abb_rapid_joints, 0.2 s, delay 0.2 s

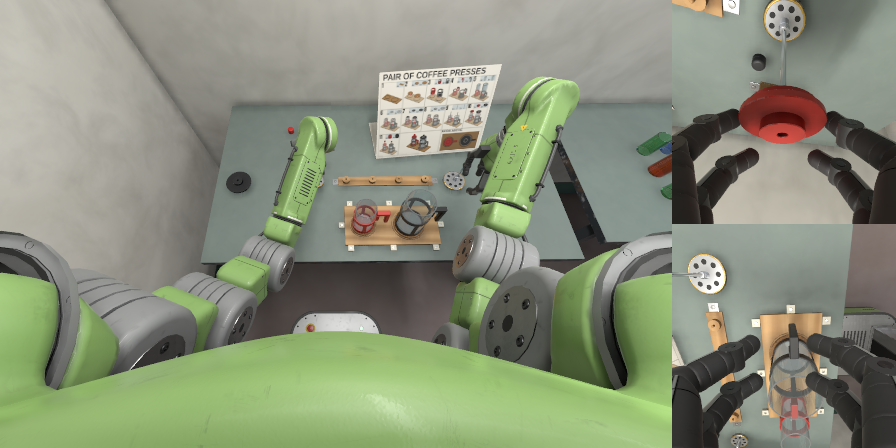R joints 24 -11 86 35 125 142 -79, 483 -375 261, 0 1 -100, -100 0 0, 37, tips 18 -26 146, 18 27 146, -18 27 146, -18 -27 146. L joints -20 16 16 77 132 94 95, 659 79 185, 55 15 -82, -26 96 0, 65, tips 18 39 147, 18 -42 147, -18 -29 146, -18 29 146. Torso joints 832. Base. Head 0 66. Camera 93 -2 856, 40 0 -91, 0 -100 0
T_ROB_R: MoveAbsJ [23.9,-11.4,85.9,35.5,125.1,141.8,-79.0], vmax, fine, tool0;
T_ROB_R: g_MoveTo 37.1;
T_ROB_R: Set_thumb [18.5,-26.5,146.3];
T_ROB_R: Set_index [18.4,26.6,146.4];
T_ROB_R: Set_middle [-18.4,26.6,146.4];
T_ROB_R: Set_ring [-18.4,-27.0,146.3];
T_ROB_L: MoveAbsJ [-19.5,15.7,15.6,76.7,132.2,94.2,95.2], vmax, fine, tool0;
T_ROB_L: g_MoveTo 64.6;
T_ROB_L: Set_thumb [18.5,38.9,146.6];
T_ROB_L: Set_index [18.4,-41.7,146.7];
T_ROB_L: Set_middle [-18.4,-29.5,145.7];
T_ROB_L: Set_ring [-18.4,29.4,145.7];
Set_torso [832.4];
Set_base [0.0,0.0,0.0];
Set_head [0.0,66.0];

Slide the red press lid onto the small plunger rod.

T_ROB_R: MoveAbsJ [23.9,-11.5,86.0,35.5,125.1,141.8,-79.1], vmax, fine, tool0;
T_ROB_R: g_MoveTo 37.0;
T_ROB_R: Set_index [18.4,26.9,146.5];
T_ROB_R: Set_middle [-18.4,26.9,146.5];
T_ROB_R: Set_ring [-18.4,-27.3,146.4];
T_ROB_L: MoveAbsJ [-19.4,15.5,13.9,75.6,133.6,90.3,97.7], vmax, fine, tool0;
T_ROB_L: g_MoveTo 48.5;
T_ROB_L: Set_thumb [18.5,24.3,144.2];
T_ROB_L: Set_index [18.4,-20.4,143.2];
T_ROB_L: Set_middle [-18.4,-18.1,143.2];
T_ROB_L: Set_ring [-18.4,17.9,143.1];
Set_head [0.0,65.9];
